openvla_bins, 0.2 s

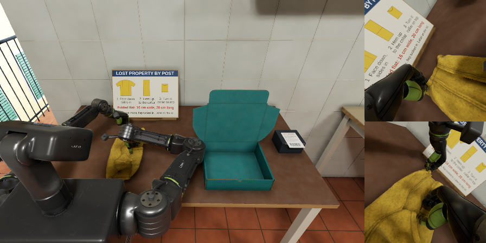R -268 142 1058, 0 79 61, -16 -60 78, 33, tips 15 24 124, 21 71 126, 4 72 126, -13 73 122, -28 74 109. L -347 39 1190, -2 82 57, -62 44 -66, 0, tips 14 -50 120, 20 -58 125, 4 -53 123, -13 -52 122, -28 -53 109. Base. Camera 1572, -1 -80 -60

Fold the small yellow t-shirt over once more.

128 129 129 128 128 128 92 128 128 128 128 128 128 128 128 128 128 128 128 128 128 128 128 128 128 128 128 128 0 128 128 128 128 128 128 128 128 128 128 128 128 128 128 128 128 128 128
